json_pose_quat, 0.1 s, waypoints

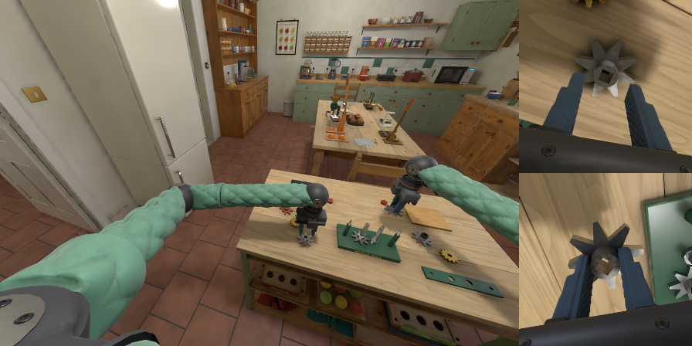R 831 -367 933, 1 0 -100, -100 -2 -1, 25. L 647 -23 861, 0 -1 -100, 19 -98 0, 40. Base. Camera 149 24 1500, 77 25 -58, 31 -95 -1
{"right": {"position": [0.831, -0.367, 0.933], "rotation": [0.002, -0.715, 0.699, -0.003], "gripper": 0.025}, "left": {"position": [0.647, -0.023, 0.861], "rotation": [0.002, 0.995, 0.097, -0.001], "gripper": 0.040}, "base": [0.000, 0.000, 0.000]}

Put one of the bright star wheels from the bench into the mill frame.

{"right": {"position": [0.794, -0.348, 0.953], "rotation": [-0.001, -0.715, 0.699, -0.001], "gripper": 0.000}, "left": {"position": [0.648, -0.023, 0.861], "rotation": [0.004, 0.995, 0.104, -0.001]}, "base": [0.000, 0.001, 0.000]}
